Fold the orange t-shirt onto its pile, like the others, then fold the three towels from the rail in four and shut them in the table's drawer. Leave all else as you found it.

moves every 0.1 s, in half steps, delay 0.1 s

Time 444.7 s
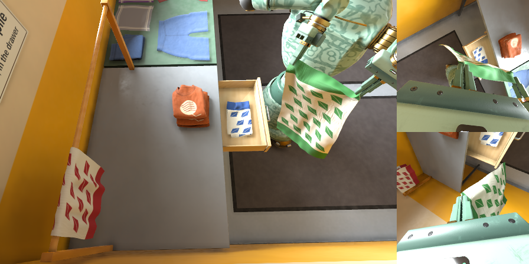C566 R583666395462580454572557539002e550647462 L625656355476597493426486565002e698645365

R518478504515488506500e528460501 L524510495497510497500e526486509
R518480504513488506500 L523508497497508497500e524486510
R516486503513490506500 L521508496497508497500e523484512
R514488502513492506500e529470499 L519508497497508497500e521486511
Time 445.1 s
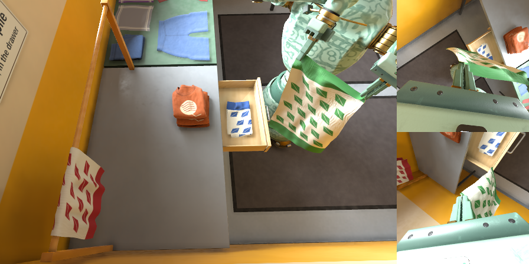C566 R587662396462583458567555550002e555640461 L630658354477597493429489570002e704642367

R515488500511492505500e527468503 L517508496497506497500e517486512
R514488502509492504500e524472504 L516506498497506497500e516488509
L509504500e508494506
Le503496503
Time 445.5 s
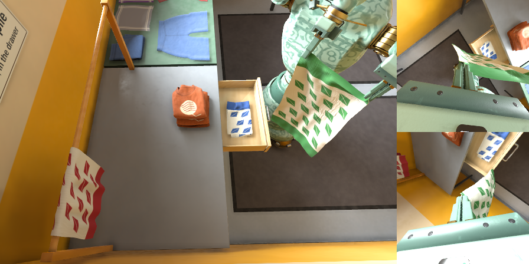C566 R590659396462585463562553558002e560636462 L633659353479597492433491574003e707641368

hold
hold
hold
hold
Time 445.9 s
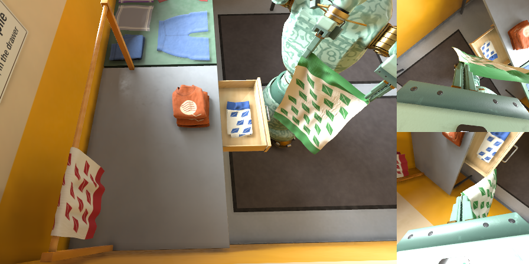C566 R590659396462585463562553558002e560636462 L633659353479597493433491574003e707641368

hold
hold
hold
B501501498
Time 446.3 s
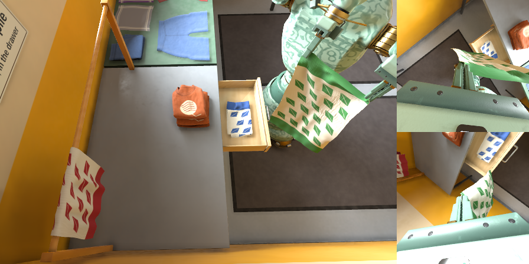C566 R590659396462585463562553558002e560636462 L633659353479597493433491574003e707641368

B503504495
R500502500 B506507492
B508509488
B510512484
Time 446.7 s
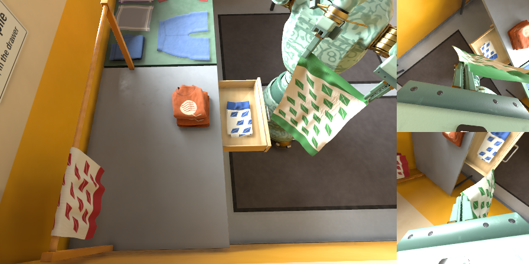C566 R589659395461585464563553557002e560636460 L631659351479597493434491575003e704641364

B512515481
L502502501 B515517477
B517519474
B519521472
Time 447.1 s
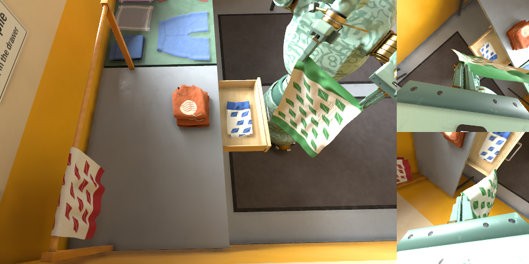C566 R585659390459585466566553553002e560636458 L624659344478597494439491579003e698641351

B521524469
B522526466
B523527464
B525528462
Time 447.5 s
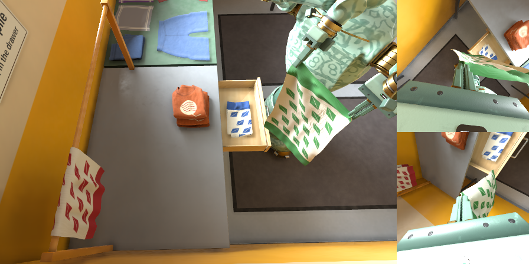C566 R577659383456585471572553545002e559636453 L611659333478597497448491585003e686641334

B527529460
B527530459
B528531459
B528532458
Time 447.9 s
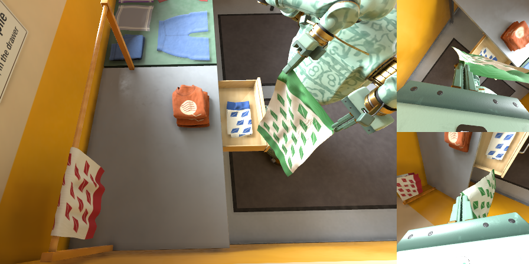C566 R568659377453585476576553537002e558636448 L596659324478598499457491590003e669641314

B529532457
B529532457
B528532457
B527531458
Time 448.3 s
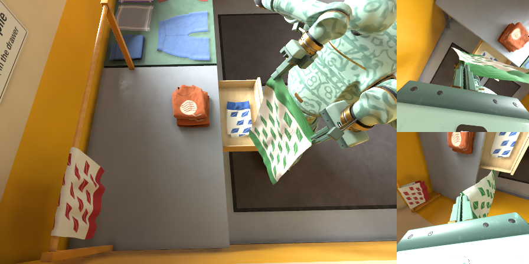C566 R557659371450585482580553527002e556636443 L578659315478598502469491595003e649641296

B527530459
B527529461
B526528462
B524527464
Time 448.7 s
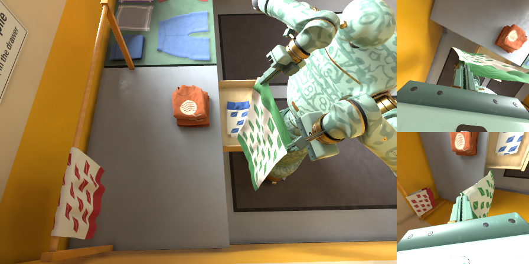C566 R546659367448585488583553517002e554636439 L560659309478597505481491598003e628641281

B522526466
B521524468
B519522471
B517519474
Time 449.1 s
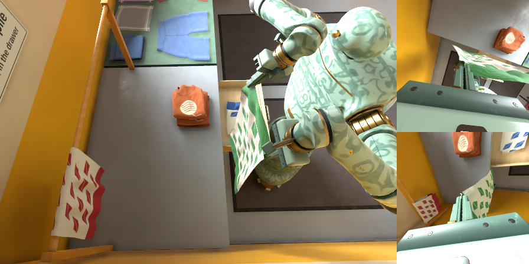C566 R536659365447585494584553508002e552636435 L544659305479597507491491599003e610641271

B515517477
B513515480
B510513484
B508510488
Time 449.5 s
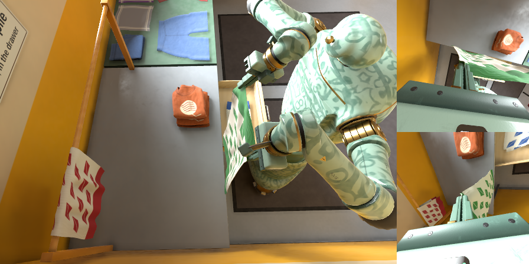C566 R530659364447585497585553503002e550636433 L534659304479598508498491600003e599641266

B506507491
B504504494
hold
hold
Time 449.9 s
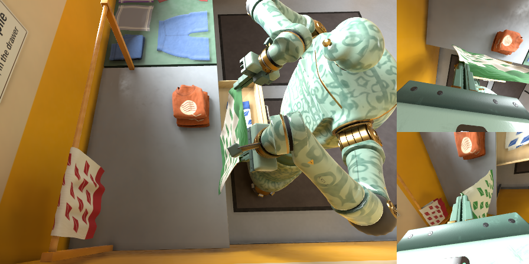C566 R527659364447585499585553501002e549636433 L530659303480598509500491600003e595641264

hold
hold
hold
hold
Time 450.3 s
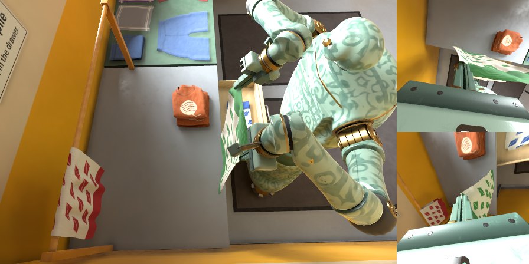C566 R528659364447585499585553501002e550636433 L530659303479597509500491600003e595641264

hold
hold
hold
hold
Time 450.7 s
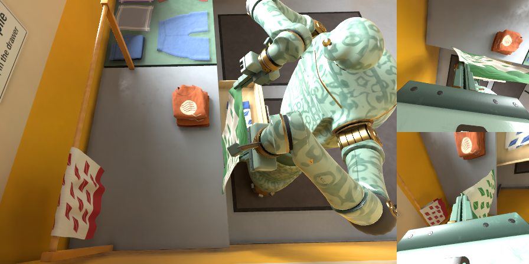C566 R527659364447585499585553501002e550636433 L530659303479597509500491600003e595641264

hold
hold
hold
hold
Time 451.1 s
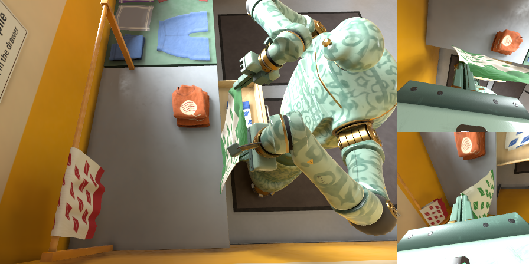C566 R527659364447585499585553501002e550636433 L530659303479597509500491600003e595641264

hold
hold
hold
hold
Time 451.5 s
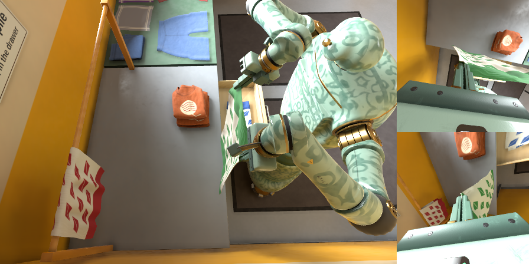C566 R527659364447585499585553501002e550636433 L530659303479597509500491600003e595641264

hold
hold
hold
hold
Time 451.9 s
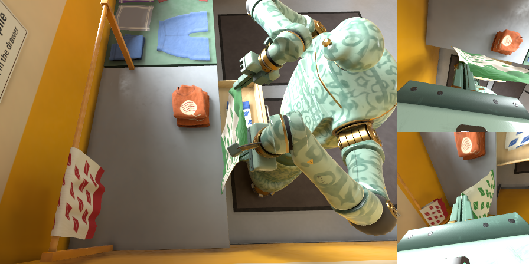C566 R527659364447585499585553501002e550636433 L530659303479597509500491600003e595641264

R500514500 L502514501
R500526500501500503500 L501526503
R498532499500500504500 L499532502499500502500
R496534498500500504500 L499534502
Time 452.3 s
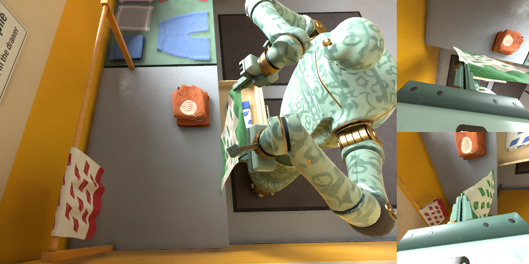C566 R527663364445584499584555501002e548638433 L530663304479597508500492600002e595643263

R496536500500500504500 L499536502500500504500
R491536500500500504500 L497536501
R485538500499500506500 L489538500500500504500
R480540500500500509500e483532499 L480540500499500506500
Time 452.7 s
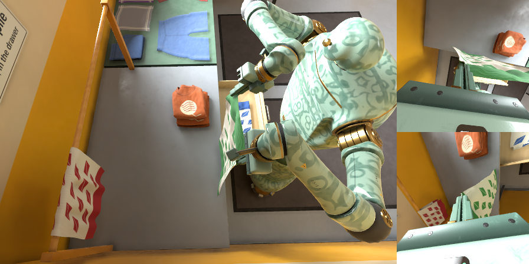C566 R525671363442582499582558501002e545643433 L529671304476597508500491600002e595648260

R473540501500500509500 L472542499499500506500
R470540500500500509500 L468540499499500506500
R465540500499500506500 L465540500499500508500
R462540501499500506500 L463538499500500509500
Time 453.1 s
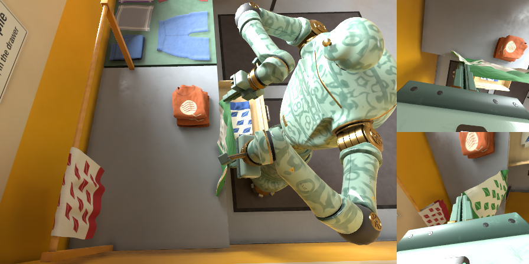C566 R518679363438578499578562502002e541652433 L522679304471595508500492600002e592654259

R461538500499500508500 L461538500500502509500
R459536499500500509500 L459538499498500510500
R454536500500500509500e487550501 L455538498498500510500
R452536501499500508500e487556499 L452538499500500511500
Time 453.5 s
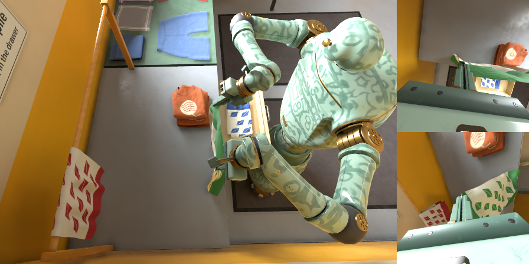C566 R508688363433574499574567502002e538662434 L511688304464593508501492600002e588659260

R450538500499500508500e490554498 L451538498500500509500
R450536500500500509500e493552501 L449536497500500511500
R448536499500500509500 L448536499500500511500
R448536499499500508500 L448536499500500511500
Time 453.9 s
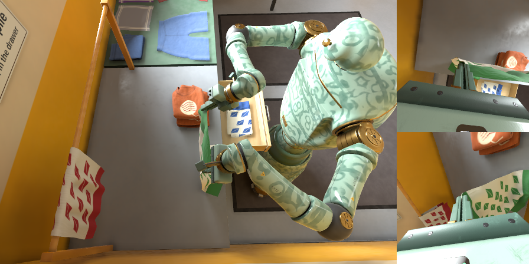C566 R498695363430571499571570502002e536675433 L501695303459591509502491600002e583664262

R450538500498500510500 L451538498498500510500
R450538500498500510500 L451538498498500510500
R452538499499500508500 L452538499500500511500
R452538499499500508500 L452538499499500513500
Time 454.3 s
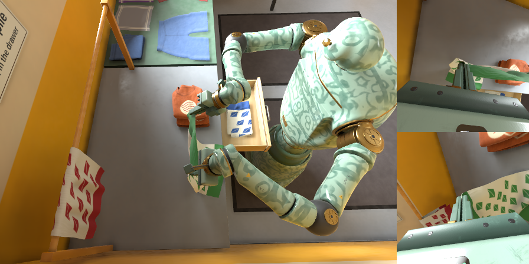C566 R487703363426567499567574501002e536683433 L490703303453588508503492600002e578670265

R454536500500500509500 L455538498499500513500
R454536500500500509500 L457536499500500511500
R457534499499498508500 L457536499500500511500
R459534499499498508500 L459536499500500511500
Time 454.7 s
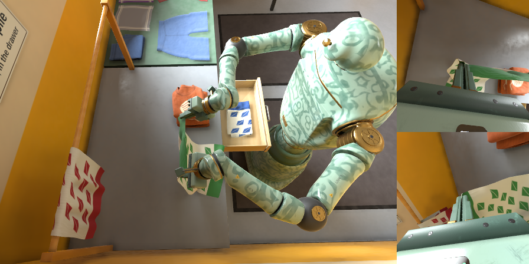C566 R477711363422562499562578502002e536688433 L480711303446584508503492600002e574676267

R461532500499500508500 L461532498500500511500
R461532498499500508500 L461530498500500511500
R463530499499500506500 L464530497498498510500
R466528498499500506500 L465530500499498508500
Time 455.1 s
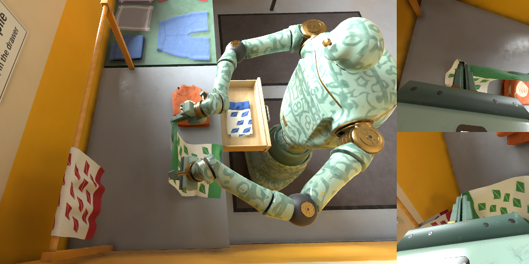C566 R468718363419558499558581502002e537691431 L472718303440580508504493600002e571681271

R468526499498500505500 L468526499500500509500
R470524500498500505500 L470526498500500509500
R472522499499500506500 L473524497499500508500
R477522499 L476522500499500506500
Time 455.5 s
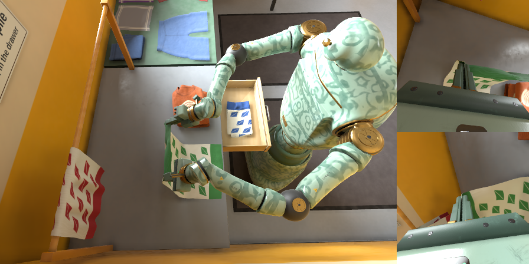C566 R461723362417555499555583501002e538693429 L465723303436576508504493600002e568685275

R478518499498500504500 L478518499499500506500
R480514500498500504500 L480516500499500506500
R488510501 L489512500
hold
